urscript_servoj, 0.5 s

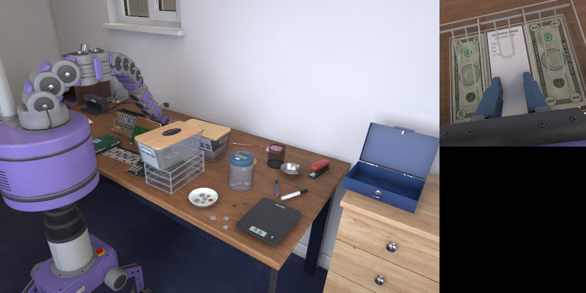R joints 18 30 -21 13 -76 5 -84, 758 107 26, 59 -1 -80, -1 -100 0, 35. Torso joints 172. Base. Camera -451 -1112 746, 74 51 -45, 57 -82 1
servoj([0.3129, 0.5265, -0.3697, 0.2262, -1.3261, 0.0900, -1.4675])
rq_move(161)
set_torso([0.172])
set_base([0.000, 0.000, 0.0000])

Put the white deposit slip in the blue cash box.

servoj([0.3072, 0.5338, -0.3638, 0.2212, -1.3318, 0.0928, -1.4762])
set_base([0.000, 0.000, -0.0001])
